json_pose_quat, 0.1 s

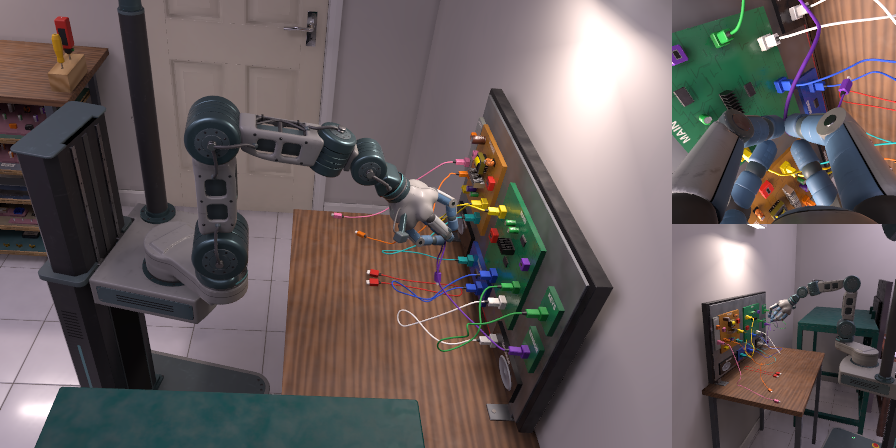R 654 53 318, 70 21 -68, -51 81 -28, 15, tips 0 -11 158, 13 0 158, 0 23 157, -24 0 158. Base. Camera 528 -918 1068, -9 78 -62, 98 18 9
{"arm": {"position": [0.654, 0.053, 0.318], "rotation": [0.398, -0.305, 0.865, -0.019], "gripper": 0.015, "thumb": [0.000, -0.011, 0.158], "index": [0.013, 0.000, 0.158], "middle": [0.000, 0.023, 0.157], "ring": [-0.024, 0.000, 0.158]}, "base": [0.000, 0.000, 0.000]}

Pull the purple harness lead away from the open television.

{"arm": {"position": [0.626, 0.036, 0.324], "rotation": [0.330, -0.351, 0.876, 0.004], "gripper": 0.014, "thumb": [0.000, -0.009, 0.157], "index": [0.007, 0.000, 0.156], "ring": [-0.024, 0.000, 0.157]}}
